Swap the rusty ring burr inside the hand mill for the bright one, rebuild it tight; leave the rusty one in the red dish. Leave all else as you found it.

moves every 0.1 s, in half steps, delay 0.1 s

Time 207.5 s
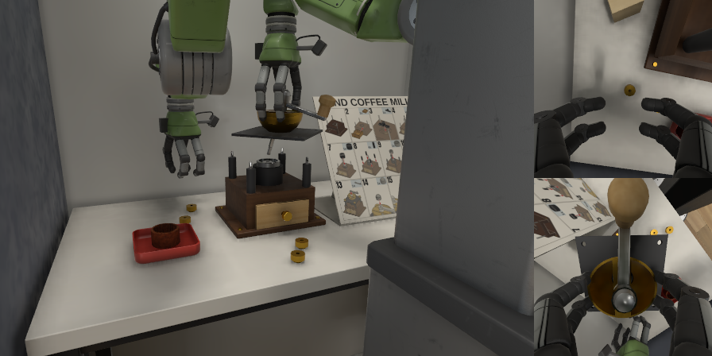C514 R507513436500600500463500407079t519452647i518546647m482546647r482452647e563475388 L452550453500600500553500415043t519530630i518470631m482470630r482530630e476491379

Ri502468495m502468494r502534494
Ri502468495m502468494r502534494
Ri502468495m502468494r502534494
Ri502468495m502468494r502534494
Ri502468495m502468494r502534494
R504494498i502468495m502468494r502534494
Ri502468495m502468494r502534494
Ri502468495m502468494r502534494
Ri502468495m502468494r502534494
Ri502468495m502468494r502534494
R501500498i502468495m502468494r502534494
R501506498i502468495m502468494r502534494e500498500 Le498500503
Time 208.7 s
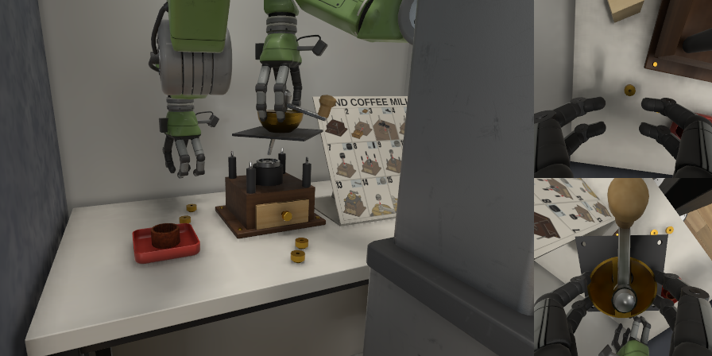C514 R507513436500600500463500407079t519452647i518546647m482546647r482452647e563475388 L452550453500600500553500415043t519530630i518470631m482470630r482530630e476491379

R501510498500498500500i502468495m502468494r502534494e500500500
R499508497i502468495m502468494r502534494e499500502
R498506499i502468495m502468494r502534494e498502503
R498506499i502468495m502468494r502534494e496500502
R496504502500492500500i502468495m502468494r502534494e494498506
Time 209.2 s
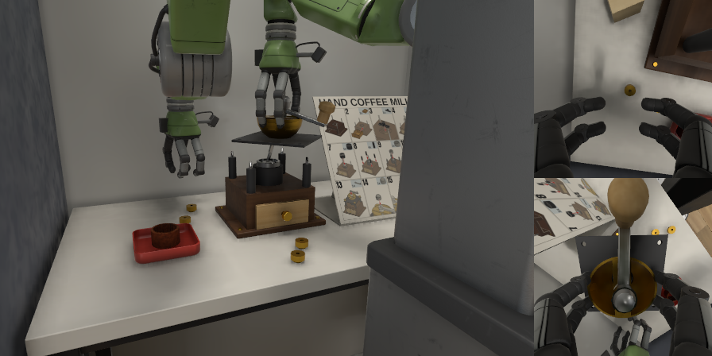C514 R507516436500600500464500407079t519452647i518546647m482546647r482452647e563476388 L452550453500600500553500415043t519530630i518470631m482470630r482530630e476491379

R493498507500478500500i502468495m502468494r502534494e489494510
R490494513500452500500i502468495m502468494r502534494e486488515
R488494516500426500500i502468495m502468494r502534494e487480513 Le498496503
R484496514502412501500i502468495m502468494r502534494e485476512 Le498500503
R481496507502412501500i502468495m502468494r502534494
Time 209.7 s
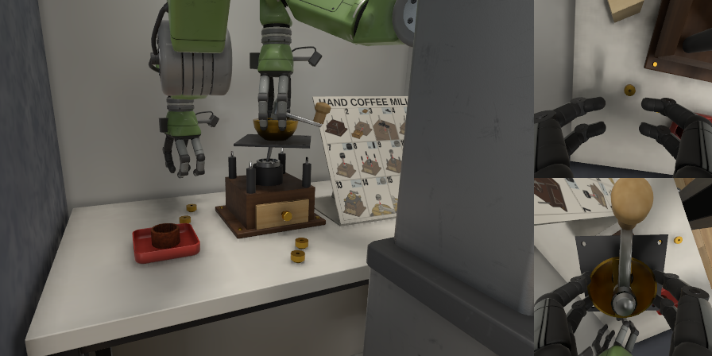C514 R504517439500600500504500400079t519452647i518546647m482546647r482452647e560473390 L452550453500600500553500415043t519530630i518470631m482470630r482530630e476491379

R487496502502438501500i502468495m502468494r502534494
R495494497502472501500i502468495m502468494r502534494
Ri502468495m502468494r502534494
Ri502468495m502468494r502534494
Ri502468495m502468494r502534494
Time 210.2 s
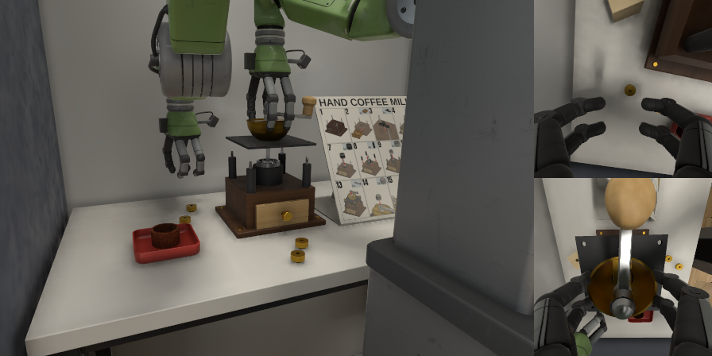C514 R502518440500600500539500408079t519452647i518546647m482546647r482452647e560471391 L452550453500600500553500415043t519530630i518470631m482470630r482530630e476491379

Ri502468495m502468494r502534494
Ri502468495m502468494r502534494
R501494498i502468495m502468494r502534494
Ri502468495m502468494r502534494
R501498498500498500500i502468495m502468494r502534494
R499502497500496500500i502468495m502468494r502534494
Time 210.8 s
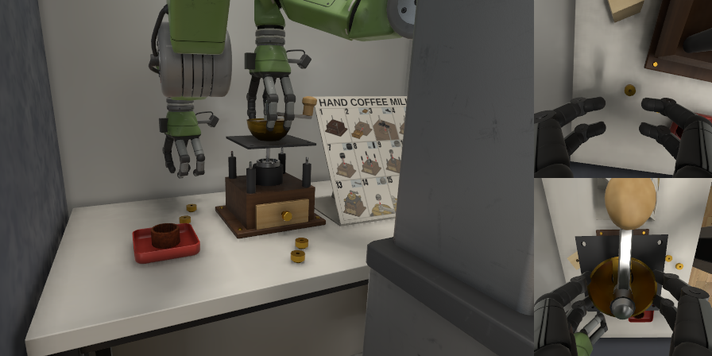C514 R502518440499600500539500408079t519452647i518546647m482546647r482452647e559472391 L452550453500600500553500415043t519530630i518470631m482470630r482530630e476491379

R499506497500496500500i502468495m502468494r502534494
R498508496i502468495m502468494r502534494
R499510497i502468495m502468494r502534494
R501508498i502468495m502468494r502534494
R502506497500502500500i502468495m502468494r502534494
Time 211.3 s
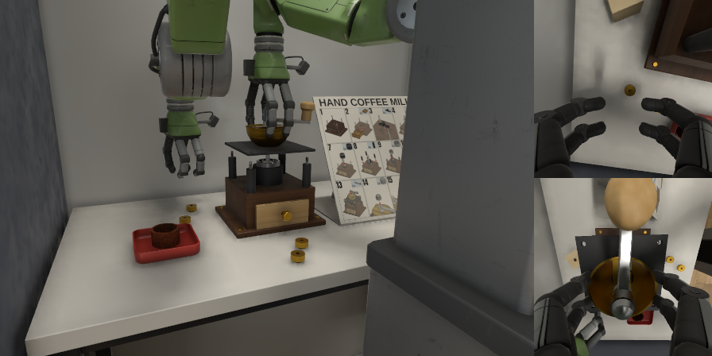C514 R501521440500600500541500409079t519452647i518546647m482546647r482452647e559473391 L452550453500600500553500415043t519530630i518470631m482470630r482530630e476491379

R502504497500504500500i502468495m502468494r502534494
R502504497i502468495m502468494r502534494
R503502499i502468495m502468494r502534494
R503502499i502468495m502468494r502534494
R501504498i502468495m502468494r502534494
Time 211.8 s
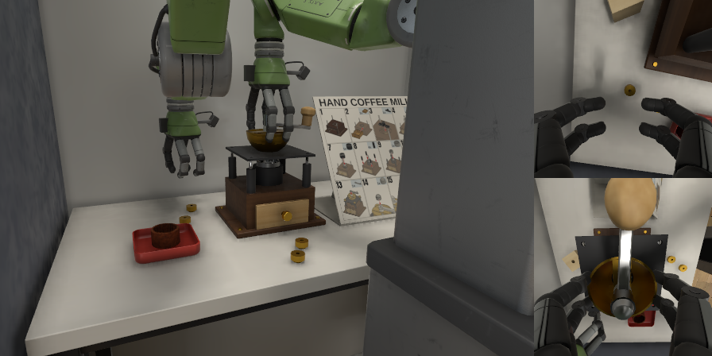C514 R501524440500600500539500408079t519452647i518546647m482546647r482452647e560475391 L452550453500600500553500415043t519530630i518470631m482470630r482530630e476491379

R501508498i502468495m502468494r502534494
R502510497i502468495m502468494r502534494
R502506497i502468495m502468494r502534494
R501500494i502468495m502468494r502534494
R503498495i502468495m502468494r502534494
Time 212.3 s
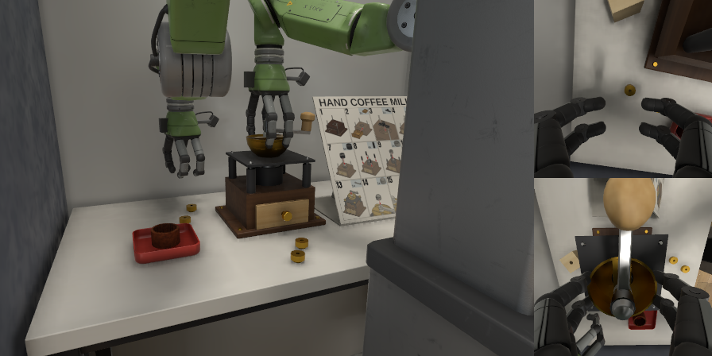C514 R501526440500600500539500408079t519452647i518546647m482546647r482452647e560476390 L452550453500600500553500415043t519530630i518470631m482470630r482530630e476491379

R504498498i502468495m502468494r502534494
Ri502469495m502468494r502534494
R502496501i502469495m502468494r502534494
R500498500i502469495m502468494r502534494
Ri502468495m502468494r502534494
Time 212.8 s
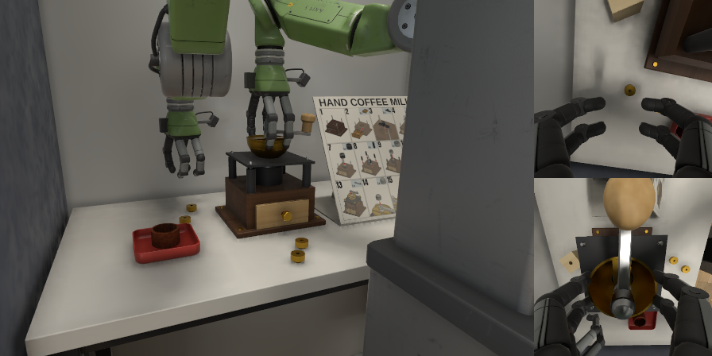C514 R501527440499600499539500408079t519451647i518546647m482546647r482452647e560476391 L452550453500600500553500415043t519530630i518470631m482470630r482530630e476491379

R499498497i502468495m502468494r502534494
R498498496i502469495m502468494r502534494
R500498496i502469495m502468494r502534494
R504496498i502468495m502468494r502534494
Ri502469495m502468494r502534494
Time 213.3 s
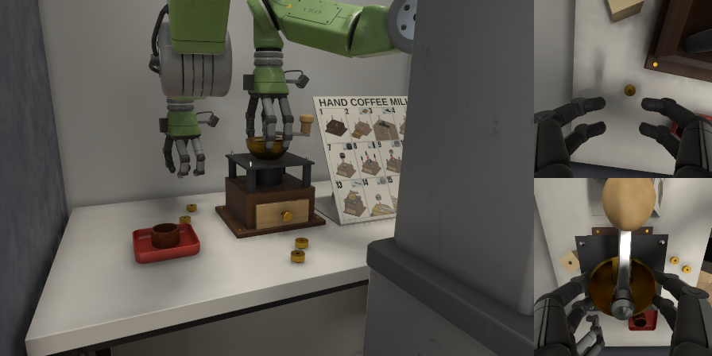C514 R501528440500600500539500408079t519451647i518546647m482546647r482452647e560477391 L452550453500600500553500415043t519530630i518470631m482470630r482530630e476491379

Ri502469495m502468494r502534494
Ri502469495m502468494r502534494
Ri502469495m502468494r502534494
Ri502469495m502468494r502534494
Ri502469495m502468494r502534494
Ri502469495m502468494r502534494
Ri502469495m502468494r502534494 Lt500503503i500497503m500497503r500503503
Ri502469495m502468494r502534494 Lt500512511i500486512m500486512r500514512
Ri502469495m502468494r502534494 Lt500527516i500470516m500470516r500530516
Ri502469495m502468494r502534494 Lt500536513i500463512m500463512r500537512
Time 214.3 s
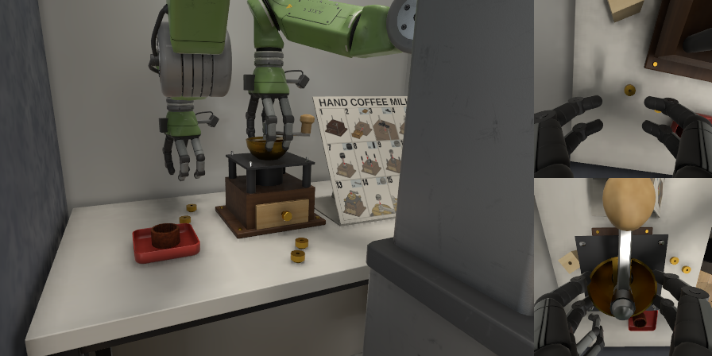C514 R501528440500600500539500408079t519451647i518546647m482546647r482452647e560477391 L452550453500600500553500415073t519544642i518455643m482454642r482546643e476491379

Ri502469495m502468494r502534494 Lt500529505i500471504m500472504r500528504
Ri502469495m502468494r502534494 Lt499517500
Ri502469495m502468494r502534494 Lt499506498
Ri502469495m502468494r502534494 Lr500501500
R502500497t499517500i502471496m502471495r502531496 Lt500499499i500501500m500502500r500499500
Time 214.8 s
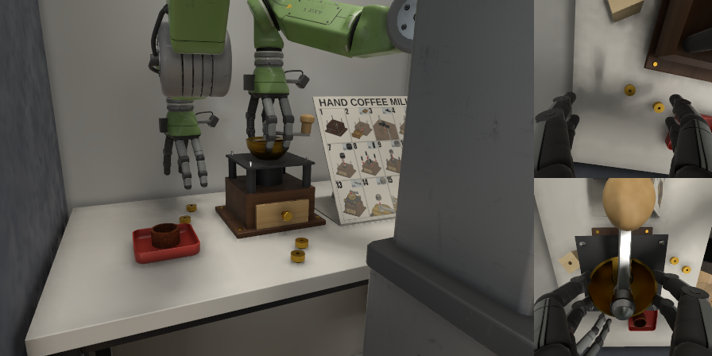C514 R501528440500600500539500408079t519451647i518546647m482546647r482452647e560477391 L452550453500600500553500415126t518574647i518426647m482426646r482574647e476491379

Rt500508500i501487499m501487499r501514499 Lt500493500i500507500m500507500r500493500
Rt500499500i500500501m500500501r500500501 Lt500488500i500512500m500512500r500488500
Rt500499500i500501500m500501500r500499500 Lt500488500i500511500m500512500r500489500
Rt500499500i500502500m500501500r500499500 Lt500492500i500511500m500511500r500489500
Rt500499500i500502500m500502500r500499500 Lt500494500i500511500m500512500r500489500
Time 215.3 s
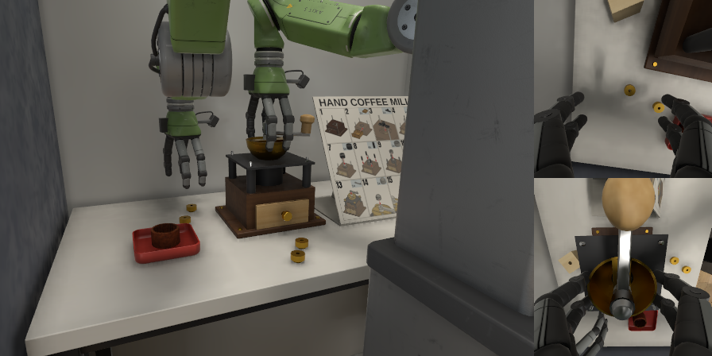C514 R501528440500600500539500408084t519449647i518549647m482548647r482450647e560477390 L452550453500600500553500415104t518559647i518440647m482441647r482560647e476491379

R503500499t500497500i500503500m500503500r500497500 Lt500496500i500511500m500512500r500489500
Rt500492500i500509500m500510500r500491500 Lt500495500i500511500m500512500r500489500
Rr500493500 Lt500494500i500511500m500512500r500489500
Rt499496499m500506499 Lt500492500i500511500m500512500r500489500
Rt499500499i500502499 Lt500491500i500511500m500512500r500489500
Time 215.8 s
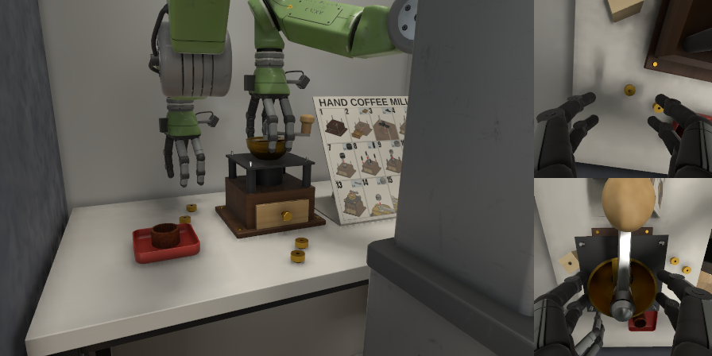C514 R501528440500600500539500408100t519441647i518557647m482558647r482442647e560477390 L452550453500600500553500415077t518550647i518457647m482459647r482543647e476491379

Lt500491500i500512500m500512500r500488500
Lt500491500i500512500m500512500r500488500
Lt500491500i500512500m500505500r500489500
Lt500488500i500506500m500505500r500494500
Lt500488500i500505500m500503500r500496500
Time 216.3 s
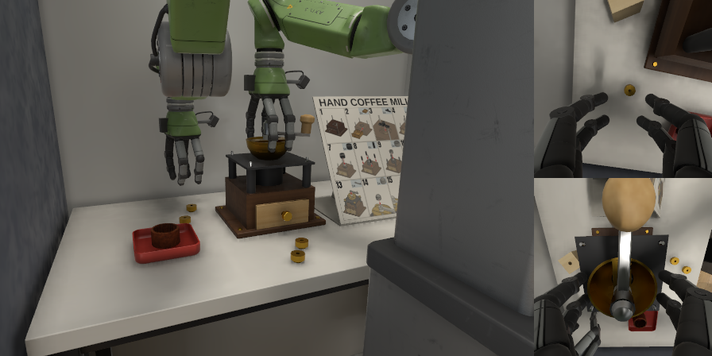C514 R501528440500600500539500408100t518442646i518558646m482558646r482442647e560477390 L452550453500600500553500415046t518535647i518473647m482473647r482527647e476491379

Lt500498499i500503499m500503499r500497499
Lt500494498i500513496m500513496r500487496
Lt500496500i500501500m500501500r500499500
Lt500497501
Lt500501501i500497501m500497501r500503501
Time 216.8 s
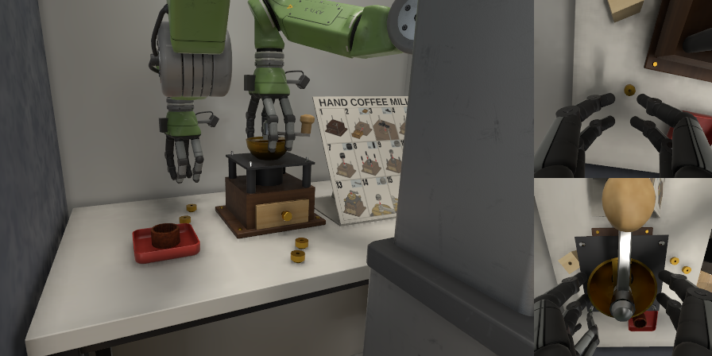C514 R501528440500600500539500408100t518442646i518558646m482558646r482442647e560477390 L452550453500600500553500415032t518526646i518478646m482478646r482522646e476491379

R501494498 Lt500499500i500497500m500497500r500503500
R501486498 Lt500498500i500498500m500498500r500502500
R501472498
R501462498
R502468497
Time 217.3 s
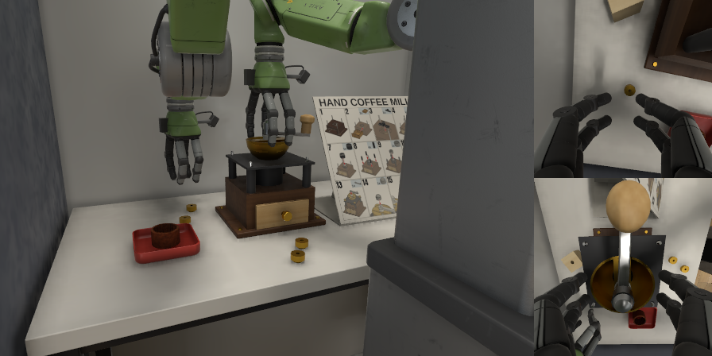C514 R501523440499600500539500408100t518442646i518558646m482558646r482442647e559475391 L452550453500600500553500415033t518525647i518476646m482476646r482524646e476491379

hold
R501496498
hold
hold
hold
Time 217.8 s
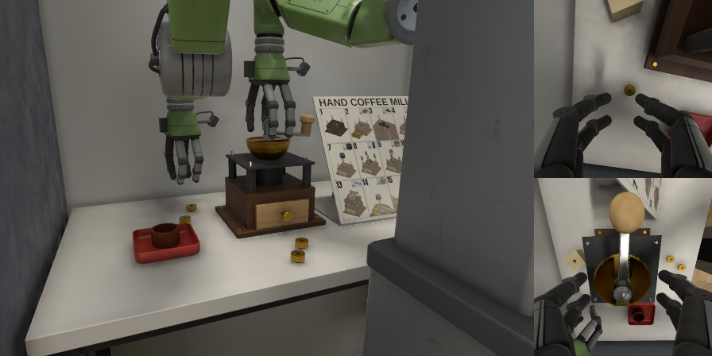C514 R501521440500600500539500408100t518442646i518558646m482558646r482442647e559474391 L452550453500600500553500415033t518524647i518476646m482476646r482524646e475491379

R501488498t500505500i500496500m500495500r500503499 L501508494
R502476497t500511500i500490500m500490500r500508499 L501518491
R504458490500494500500t500512500i500487500m500487500r500511500 L501528487
R507446481500488500500i500487500m500487500r500513500 L500532484
R517442454500480500500t500504500i500488500m500487500r500513500e515478479 L502536482
R526452422500476500500t500503500i500488500m500488500r500512500e530498462 L502536482e501510494
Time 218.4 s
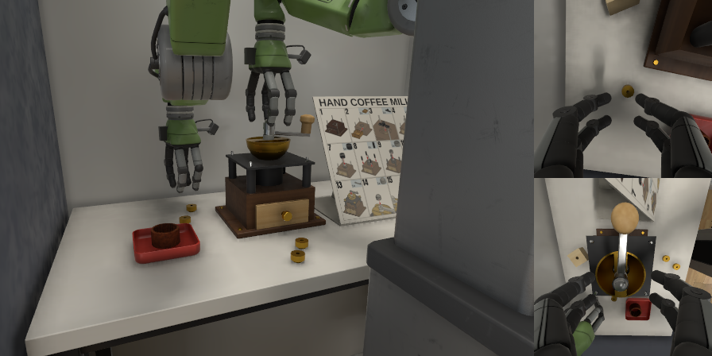C514 R502512438499600500544500410073t518455646i518544646m482543646r482455646e561469389 L452557450500600500553500415033t518524647i518476646m482476646r482524646e476493376

R529494398501470498500t500505500i500488500m500488500r500512500e544528452 L502528485e501506491
R528542393499464497500t500507500i500488500m500488500r500512500e550548449 L502518489e501500494
R525582398498462496500t500511500i500490500m500490500r500512500e554558453 L500508496e501500498
R520598409498462499500t500512500i500495500m500495500r500505500 Le500498500
R517604414498462499500t500512500i500497500m500497500r500504500
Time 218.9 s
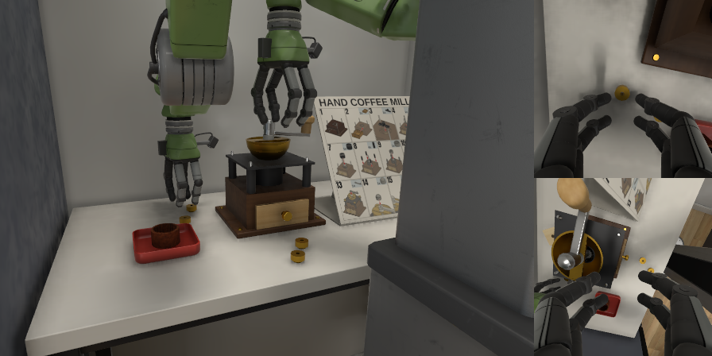C514 R508519413500600501568501427045t518465646i518527646m482526646r482473646e574480376 L452562448500600500553500415033t518524647i518476646m482476646r482524646e476494375

R518604417498462499500t500502500i500495499m500495499r500505499
R516604421497462501500t500508498i500484496m500484496r500517496
R513604426499464502500t500501500i500499500m500499500r500501500
R509598435499466502500t500510498i500491497m500491497r500509497
R506590445499470502500t500500501i500508502m500508502r500492502
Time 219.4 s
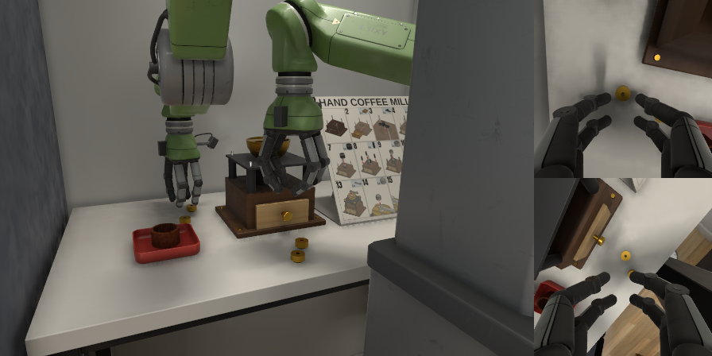C514 R512546394501600500588500453027t518475646i518518645m482518645r482482645e586491372 L452562448500600500553500415033t518524647i518476646m482476646r482524646e476494375

R504574458499476502500
R503558469499482502500
R501536479499488502500
R501522487
R501508494
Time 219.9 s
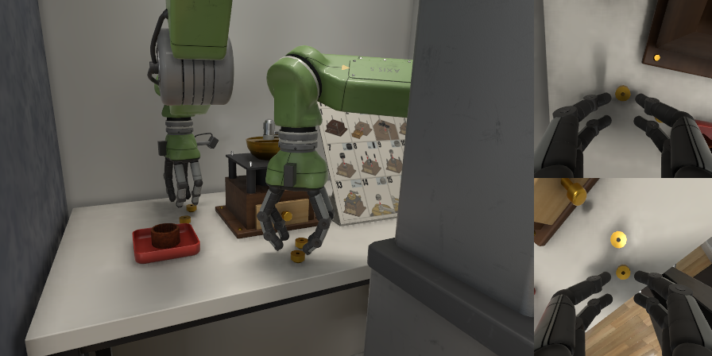C514 R513561385501600500595499469032t518476646i518524646m482524646r482476646e588495372 L452562448500600500553500415033t518524647i518476646m482476646r482524646e476494375

hold
R501498498500498500500
R501500498
hold
hold
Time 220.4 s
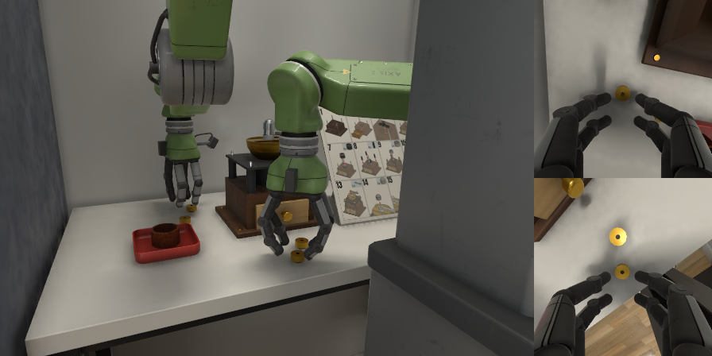C514 R513562385500600500595500470032t518476646i518524646m482524646r482476646e588495372 L452562448500600500553500415033t518524647i518476646m482476646r482524646e476494375

hold
R501508498 L501508498
R501518498 L501518498
R501522498 L499522497
R501518498 L500518500
R501514498 L500514500
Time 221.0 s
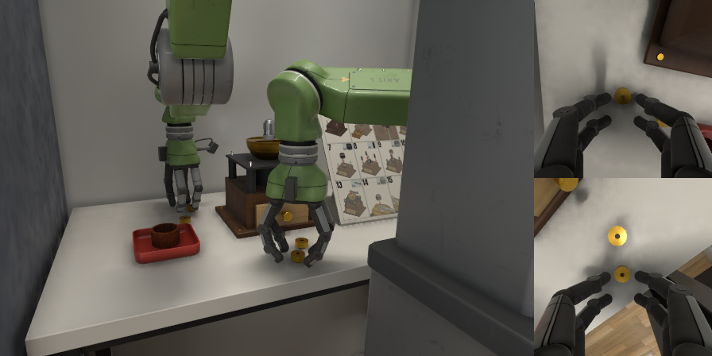C514 R513566385500600500595500470032t518476646i518524646m482524646r482476646e588496372 L452567448500600500553500415033t518524647i518476646m482476646r482524646e476494375

R501510498 L501508498
L501504498
R501502498
hold
hold
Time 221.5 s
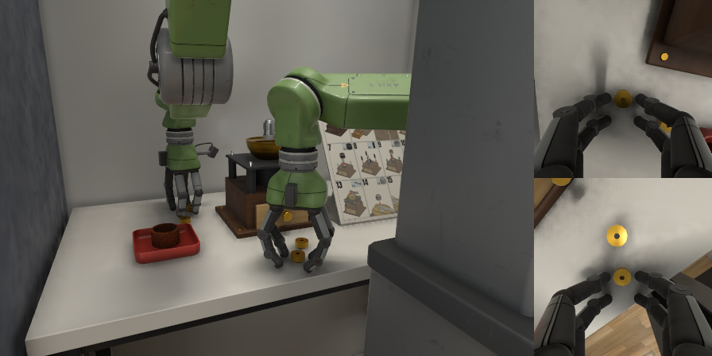C514 R513568385500600500595500470032t518476646i518524646m482524646r482476646e588496372 L452568448500600500553500415033t518524647i518476646m482476646r482524646e476494376

Rt500502500i500498500m500498500r500502500 Lt500497500i500502500m500502500r500498500
Rt500505500i500495500m500496500r500505500 Lt500495500i500505500m500504500r500496500
Rm500496500 Lt500495500r500496500
Rt500504500i500495500m500496500r500505500 Lt500495500i500505500m500504500r500496500
Rt500504500i500495500m500496500r500505500 Lt500496500i500505500m500504500r500496500
Rt500501500i500499500m500499500r500501500 Lt500499500m500504500r500496500
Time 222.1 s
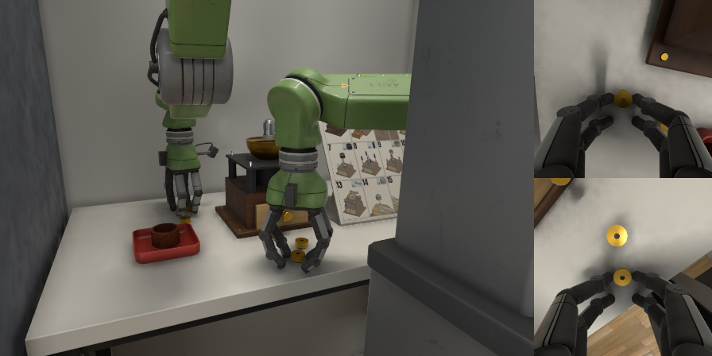C514 R513568385500600500595500470022t518481646i518519646m482520646r482481646e588496372 L452568448500600500553500415022t518518647i518481647m482480646r482520646e476494376

Rt500504498i500494498m500494498r500506498 Lt500498499i500503499m500501500r500498500
Rt500508497i500488495m500489496r500511496 Lt500493498i500509497m500506498r500493498
Rt500511496i500484494m500486495r500514494 Lt500489496i500515494m500512495r500488495
Lt500488495i500516493m500513494r500487494
R501498498t500512496i500484494m500493497r500507497 L501496498t500487495i500518493m500510496r500490496
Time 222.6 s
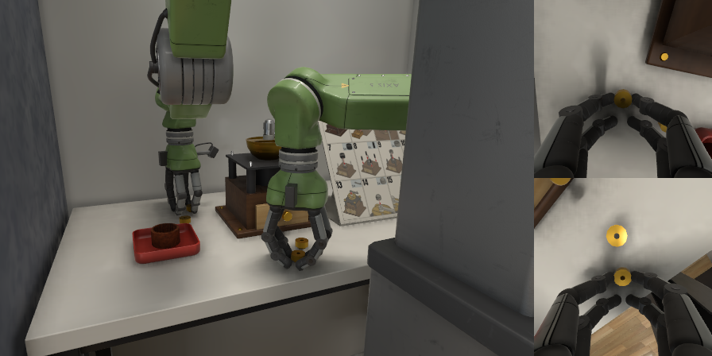C514 R513568385500600500595500470018t518483646i518517646m482507642r482494642e588496372 L452568448500600500553500415019t518517646i518482646m482490643r482509643e476494376

R501490498500498500500m500495498r500505499 L501488498m500505499
R502480501500492500500 L501478498r500496499
R504464509500478500500 L507462497
R510452522500464500500 L515446495
R515440544500448500500 L527428491
